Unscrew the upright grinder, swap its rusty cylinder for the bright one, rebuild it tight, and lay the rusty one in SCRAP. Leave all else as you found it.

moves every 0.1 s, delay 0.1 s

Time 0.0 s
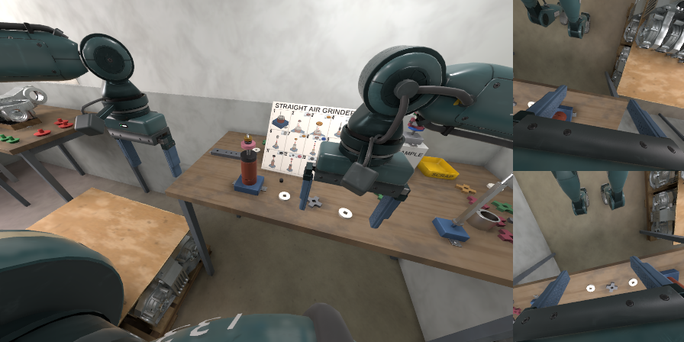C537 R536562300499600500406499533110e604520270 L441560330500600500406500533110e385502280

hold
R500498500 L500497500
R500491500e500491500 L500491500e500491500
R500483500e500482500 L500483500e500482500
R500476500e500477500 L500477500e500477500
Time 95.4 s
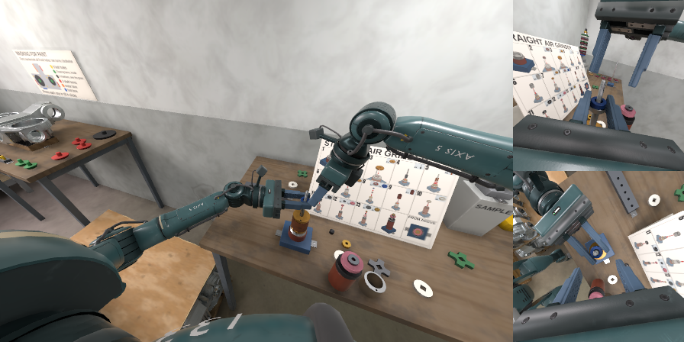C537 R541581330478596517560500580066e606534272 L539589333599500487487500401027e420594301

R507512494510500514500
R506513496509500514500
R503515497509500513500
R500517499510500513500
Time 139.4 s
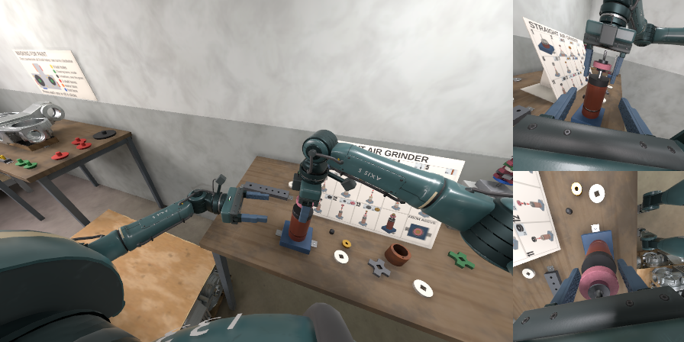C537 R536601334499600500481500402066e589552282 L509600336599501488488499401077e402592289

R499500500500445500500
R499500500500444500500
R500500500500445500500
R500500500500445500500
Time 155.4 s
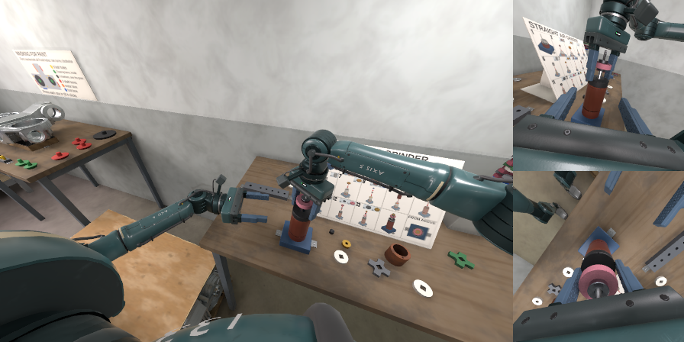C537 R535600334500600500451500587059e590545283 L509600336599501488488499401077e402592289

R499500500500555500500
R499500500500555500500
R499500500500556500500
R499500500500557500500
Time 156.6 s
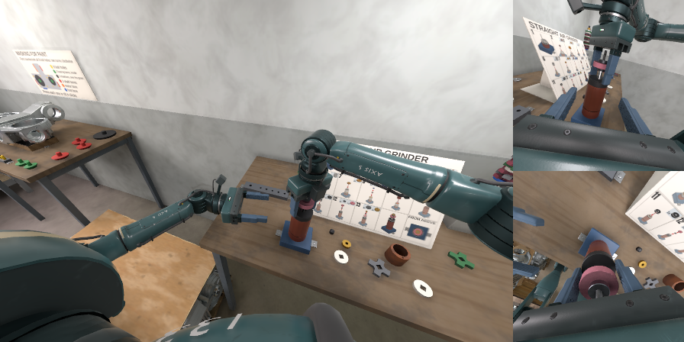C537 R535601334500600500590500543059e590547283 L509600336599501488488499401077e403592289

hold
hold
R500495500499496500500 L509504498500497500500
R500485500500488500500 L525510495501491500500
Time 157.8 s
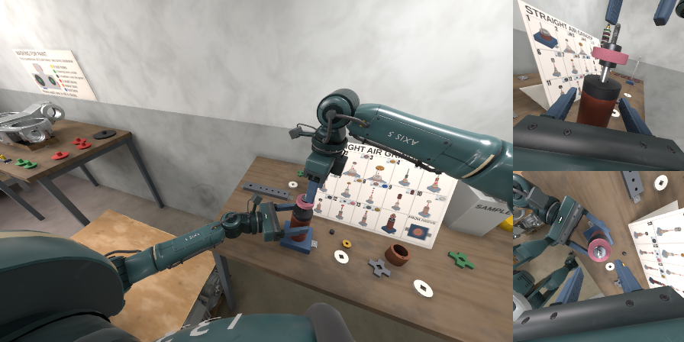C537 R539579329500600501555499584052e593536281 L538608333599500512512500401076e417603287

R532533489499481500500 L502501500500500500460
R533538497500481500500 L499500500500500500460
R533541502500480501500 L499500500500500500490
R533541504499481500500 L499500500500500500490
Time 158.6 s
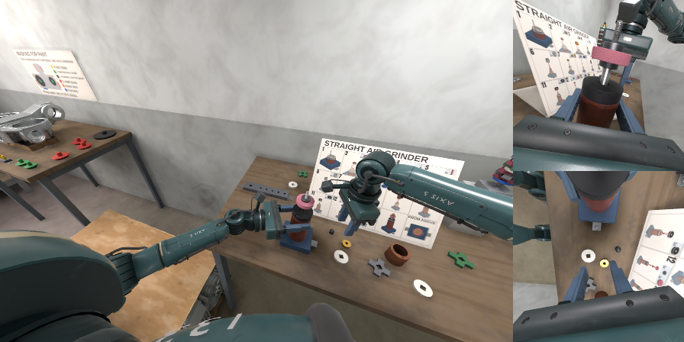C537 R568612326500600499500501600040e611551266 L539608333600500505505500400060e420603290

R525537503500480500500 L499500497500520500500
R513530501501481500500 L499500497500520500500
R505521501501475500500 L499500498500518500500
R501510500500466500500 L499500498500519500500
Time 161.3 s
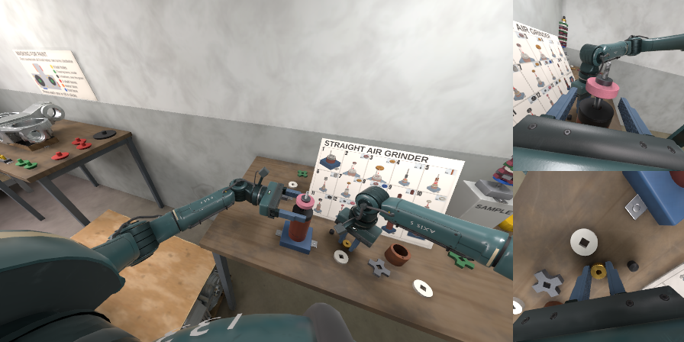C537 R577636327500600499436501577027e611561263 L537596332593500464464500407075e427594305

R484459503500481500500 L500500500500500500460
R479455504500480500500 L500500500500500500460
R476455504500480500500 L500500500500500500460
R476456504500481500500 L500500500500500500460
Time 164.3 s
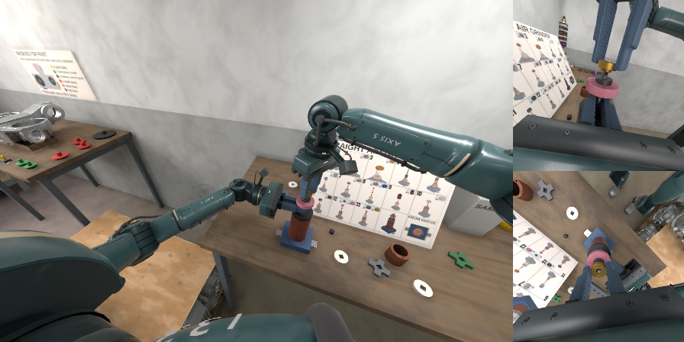C537 R536583334500600500418500443027e590536283 L537596332593500464464500407011e428594305

R500504500
hold
hold
R500503500500522500500
R501503500500545500500
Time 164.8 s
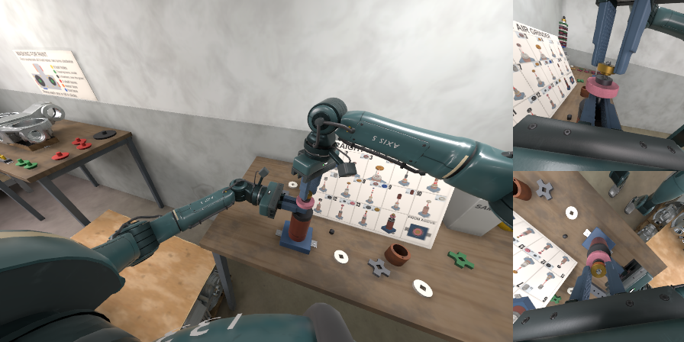C537 R536583334500600500418500443027e590537283 L537596332593500464464500407011e428594305

R501503500500555500500
R501503500500556500500
R502503500500556500500
R502503500500556499500
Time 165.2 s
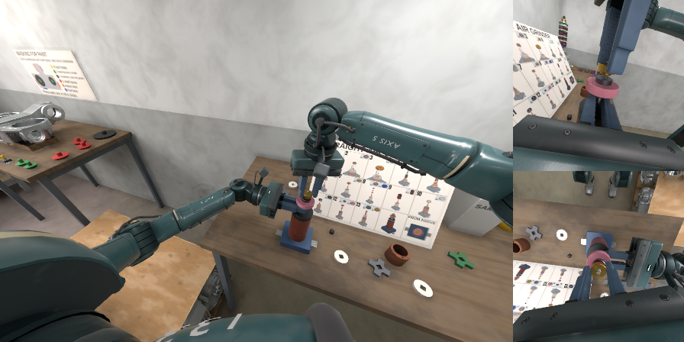C537 R536583334499600500401499512027e590537283 L538596332593500464464500407011e428594305

R502503500500557499500
R503503500500556499500
R503503499499556499500
R503503499499556499500
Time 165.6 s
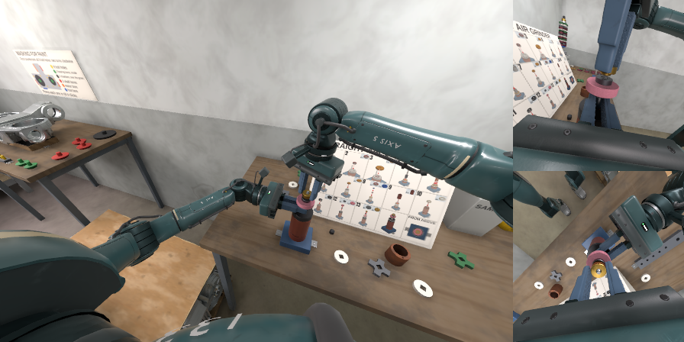C537 R535584334499600500441499581027e590537283 L538596332593501464464500407011e428594305

R503502499499556499500
R503502498499556499500
R503502498499556499500e500496500
R503502498499557499500
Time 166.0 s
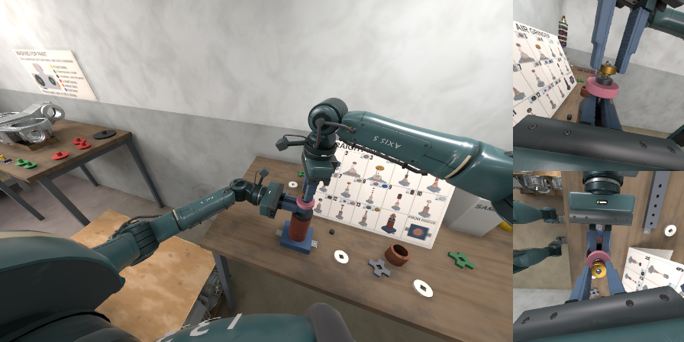C537 R535584334499600501518499598027e590537283 L538596332593501464464500407011e428593305

R503502497498556499500
R502502497498556499500
R502502497498555499500
R501502497498556500500
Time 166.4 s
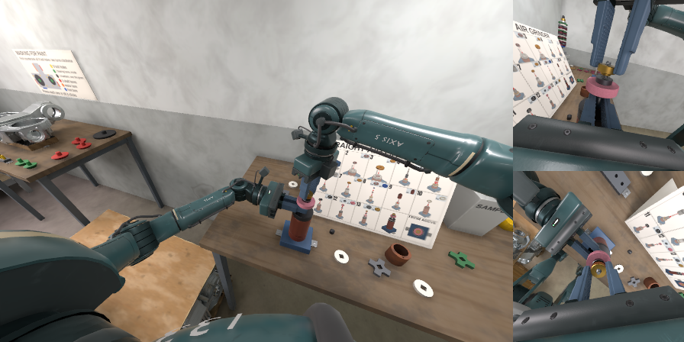C537 R535583334499600501585500553027e590535282 L538596332593501464464501407011e428593305

R501502497498556500500
R501502497498556499500
R500502497498556500500
R500502497498555500500
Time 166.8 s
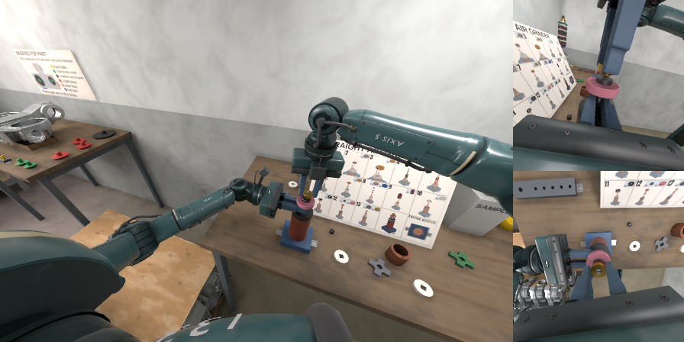C537 R536583334499600501596501473027e590534283 L537596332593501464464501407011e427593305

R500502498498555500500
R499501498498555500500
R499501498498556500500
R499501499498556500500
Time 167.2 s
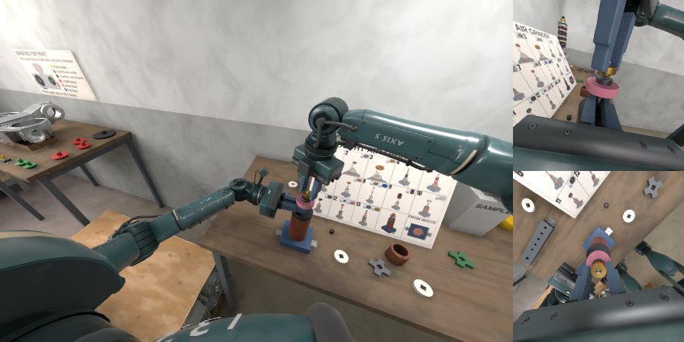C537 R536583334499600501547501412027e590534283 L537596332593500464464501407011e427593305

R499501499499556500500
R500501499499548500510
R500501499499509500508
R500501499499468500500
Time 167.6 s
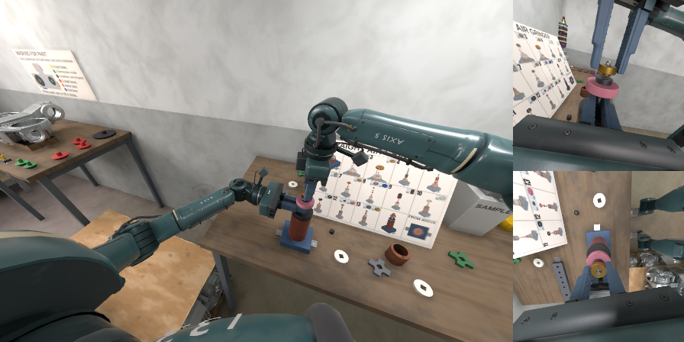C537 R536583334500600501470501404027e590533283 L537596332593500464464500407011e428594305

R499500500500448500500
R500500500500445500500
R500500500500445500500
R500500501500445501500
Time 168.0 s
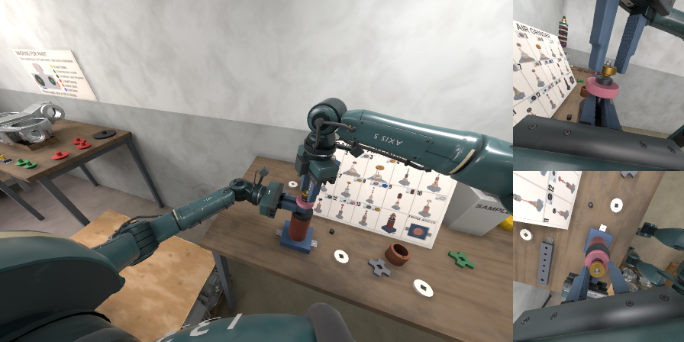C537 R536584334500600500531500405035e590534283 L537596332593500464464500407011e428593305

R500500501500445501500
R500500500500444500500
R500500500501444500500
R499500500500445500500
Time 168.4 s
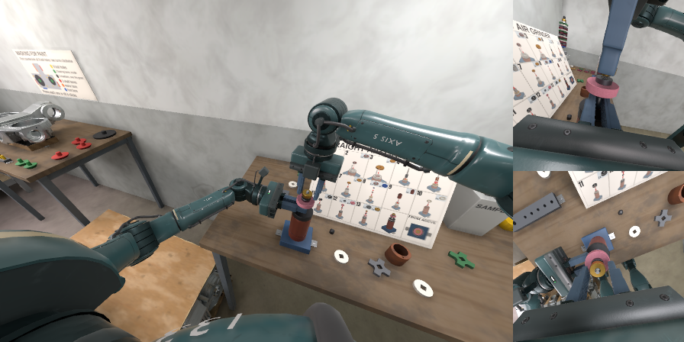C537 R536584334500600500591500458035e590535283 L537596332593500464464500407011e427593305

R500500500500445500500
R500500500500444501500
R500500500500444501500
R500500501500445500500
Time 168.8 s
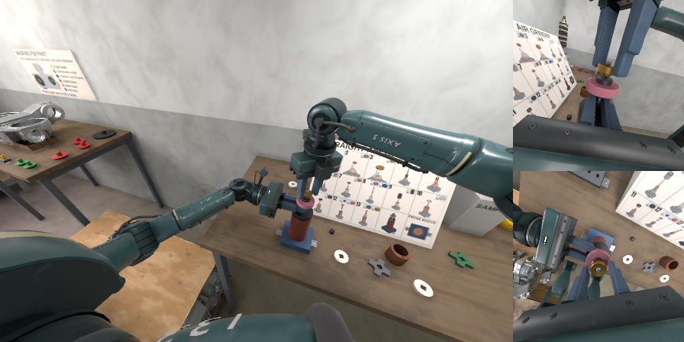C537 R535583334500600500592500538035e590535283 L537596332593500464464500407011e428593305

R500500501500445500500
R500500500500445500500
R500500500500445501500
R499500500500445501500
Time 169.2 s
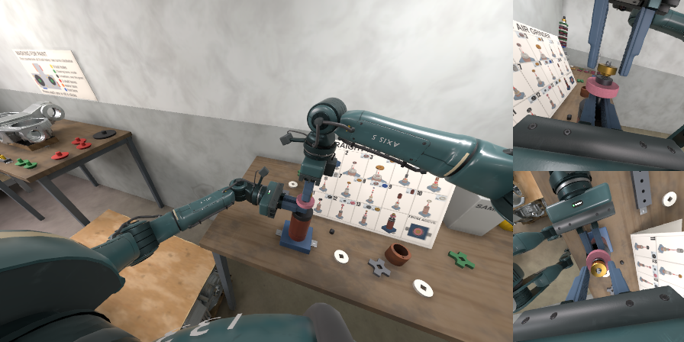C537 R536584334500600499535500594035e590536283 L537596332593500464464500407011e428593305

R500500500501444500500
R500500500501445500500
R500500500500445500500
R500500501499445500500
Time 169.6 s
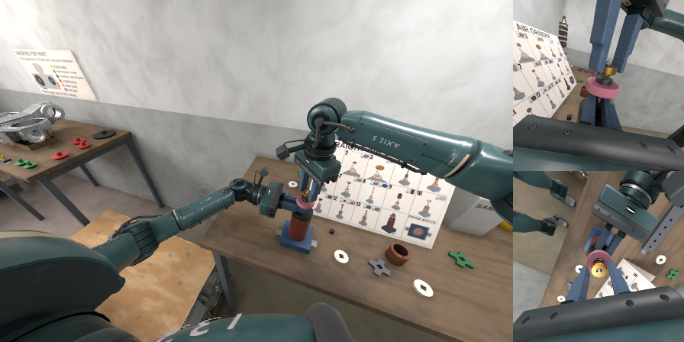C537 R535583334500600500455500589035e590536283 L537596332593500464464500407011e428593305

R499500501500446500500
R499501500500445501500
R500501500500445501500
R500500500500445500500
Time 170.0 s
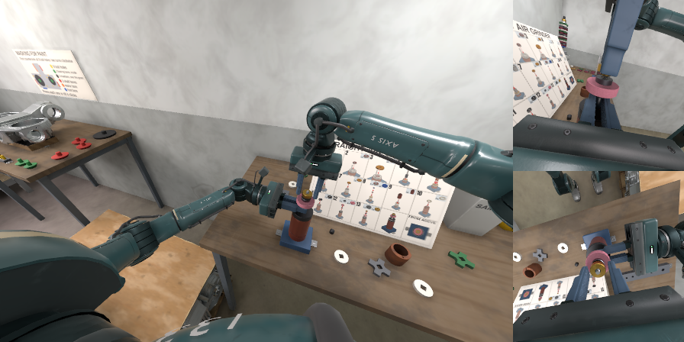C537 R535584334500600500404500528035e589537283 L537596332593500464464500407011e428593305

R500500500500445500500
R500500500500449500500
R500500500500467500500
hold
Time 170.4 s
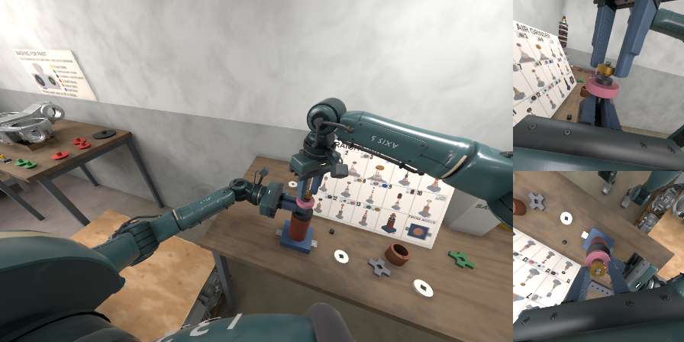C537 R535584334500600500413499451035e589537283 L537596332593500464464500407011e428593305

hold
hold
R500500500500523500466
R500500500500546500500
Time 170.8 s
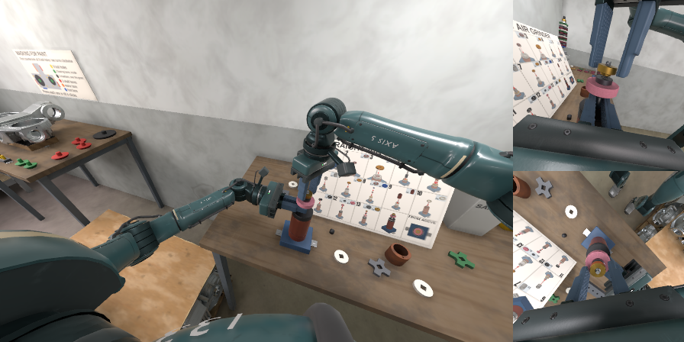C537 R535584334500600500419500442035e589537283 L537596332593500464464500407011e428593305

R500500500500555500500
R500500500500555500500
R500500500500555500500
R500500500500555500500
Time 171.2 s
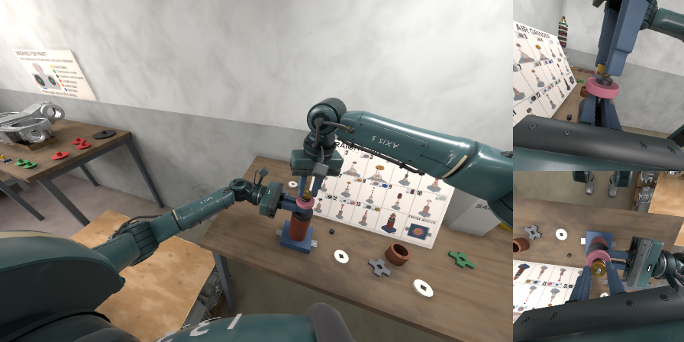C537 R535584334500600500401500512027e589537283 L537596332593500464464500407011e427594305

R499500500500555500500
R499500500500555500500
R499500500499555500500
R499500500499556500500
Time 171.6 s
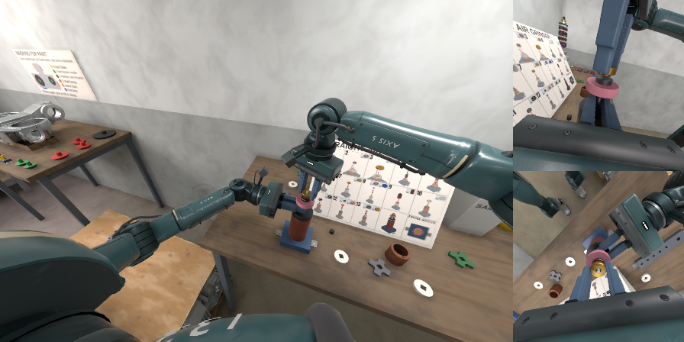C537 R535584334499600500441500581027e590537283 L537596332593500464464500407011e427594305

R499500500500555499500
R499500500500555500500
R499500500500555500500e501495499
R499500500500555500500
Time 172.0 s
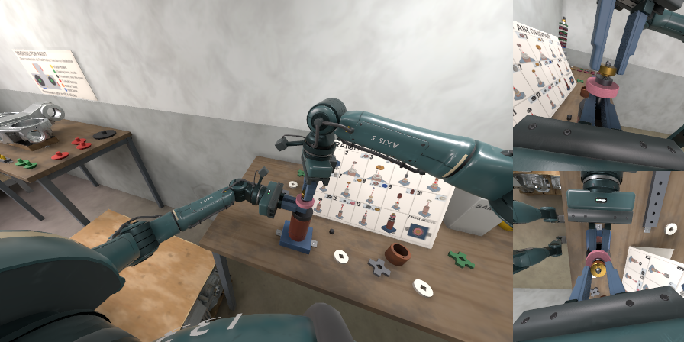C537 R535584334500600500520500598027e589536283 L537596332593500464464500407011e428594305

R499500500500554500500
R499500500499555500500
R500500500499555500500
R500500500500555500500
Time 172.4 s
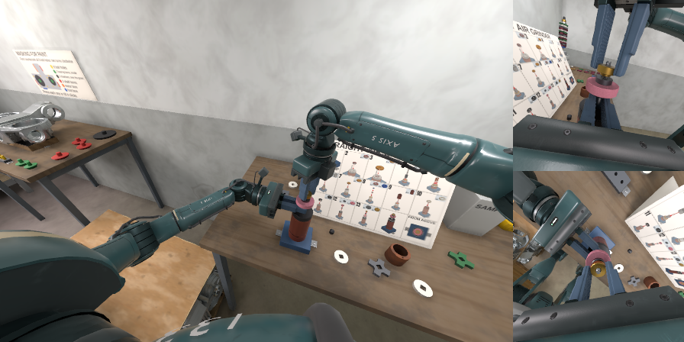C537 R535584334500600500585500552027e589535283 L537596332593500464464500407011e428594305

R500500500500556500500
R500500501500555500500 L500500500
R500500501500555500500
R500500501500556500500
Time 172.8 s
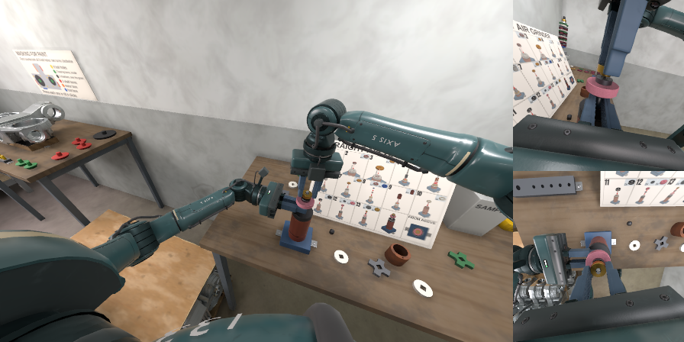C537 R535584334500600500596500474027e590535283 L537596332593500464464500407011e428594305

R500500500500556500500
R500500500500555500500
R500500500500555500500
R500500500499555499500
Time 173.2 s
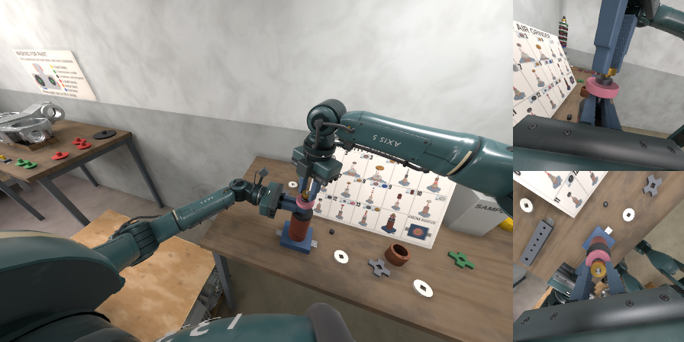C537 R535584334499600500546500411027e590534283 L537596332593500464464500407011e428594305

R500500500499555500500
R500500500500548500510
R500500500500509500508
R500500500499468500500
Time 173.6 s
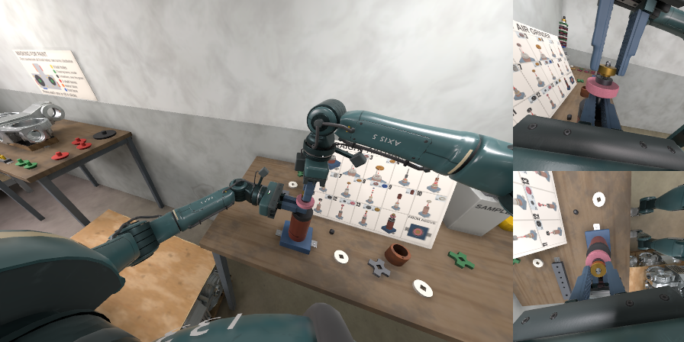C537 R535584334500600500470500405029e590533283 L537596332593500464464500407011e428594305

R500501500499449500500
R500500500500446500500
R500500500501445500500
R500500500500445501500
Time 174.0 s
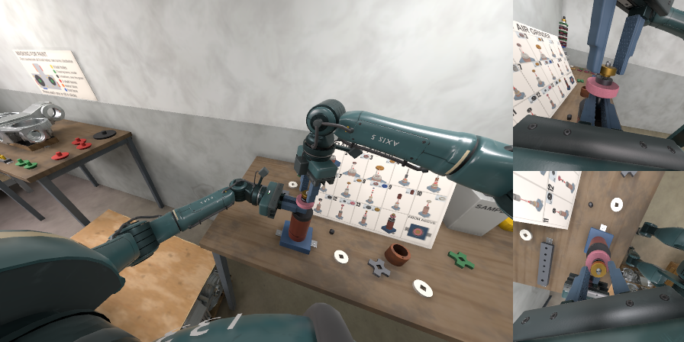C537 R535584334500600500530500405035e589534283 L537596332593500464464500407011e428594305

R500500500500444501500
R500500500500444500500
R500500500500445500500
R500500500500445500500
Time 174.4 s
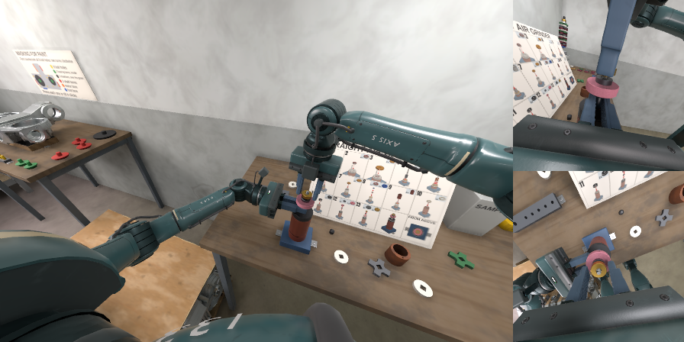C537 R535584334500600500590500457035e589535283 L537596332593500464464500407011e428594305

R500500500500445500500
R500500500500445501500
R500500500500445501500
R500500500501445500500
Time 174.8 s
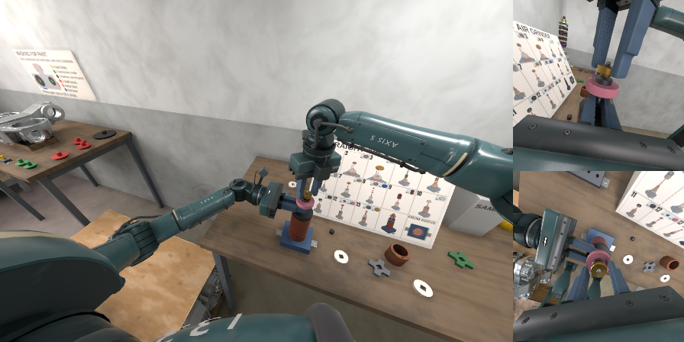C537 R535584334500600499593501537035e589536283 L537596332593500464464500407011e428594305

R500500500501445500500
R500500500500445500500
R500500500500445500500
R500500500500445501500
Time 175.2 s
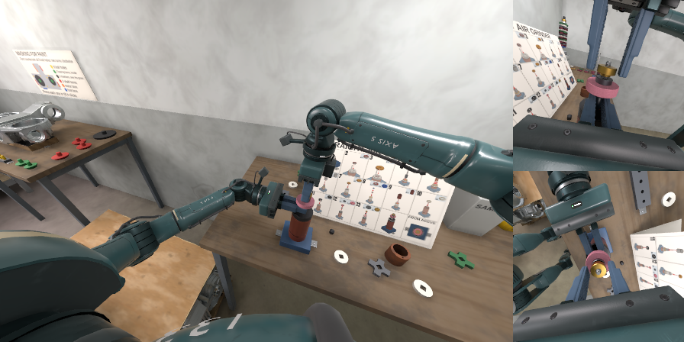C537 R535584334500600500535500594035e589536283 L537596332593500464464500407011e428594305

R500500500500445501500
R500500500500445500500
R500500500500445500500
R500500500500445500500
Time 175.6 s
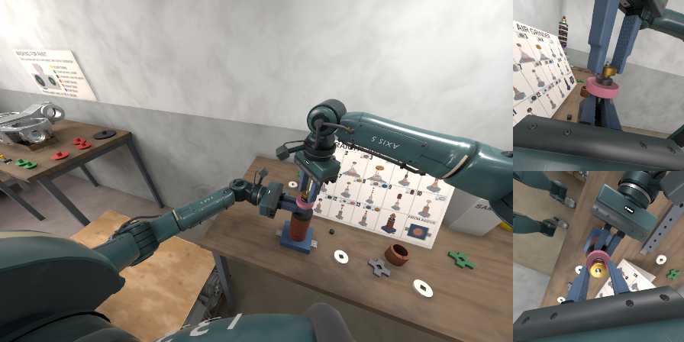C537 R535584334500600500456500590035e590537283 L537596332593500464464500407011e427594305

R500500500500445500500
R500500500500445500500
R500500500500445500500
R500500500500445500500
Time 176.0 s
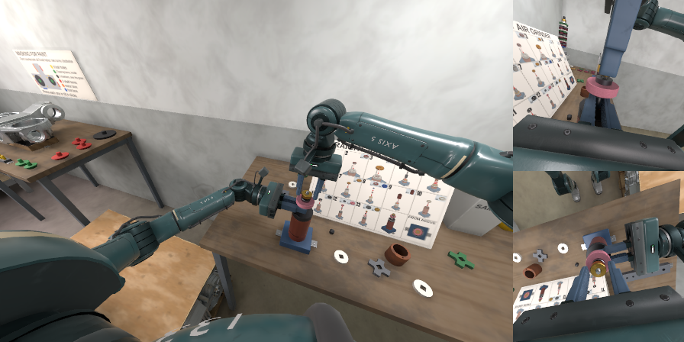C537 R535584334500600500404500529035e589537283 L537596332593500464464500407011e428594305

R499500500500445500500
R499500500500449500500
R500500500500468500500
R500500500500488500500
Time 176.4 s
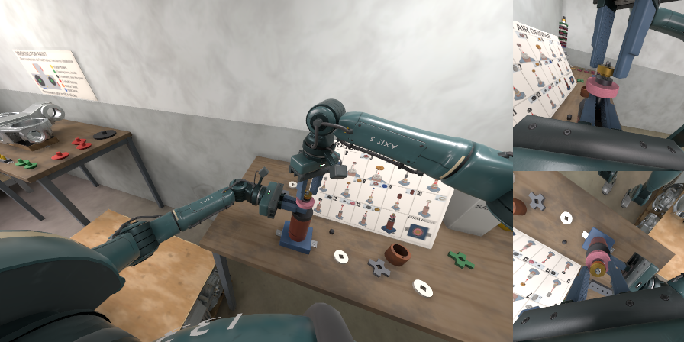C537 R535584334500600500413500451035e589537283 L537596332593500464464500407011e428594305

hold
hold
R500500500500523500466
R500500500500546500500
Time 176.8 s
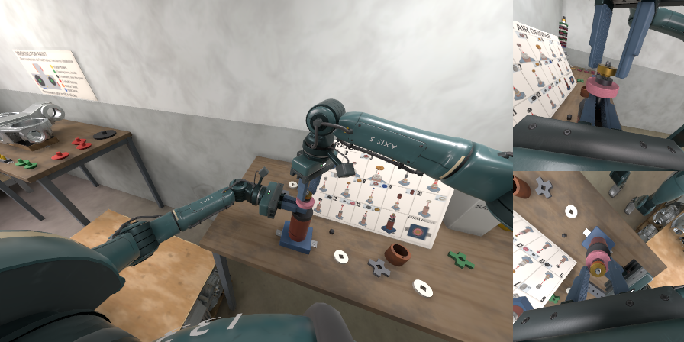C537 R535584334500600500419500442035e589537283 L537596332593500464464500407011e428594305

R501500500500555500500
R500500500500555500500
R500500500500555500500
R500500500500555500500
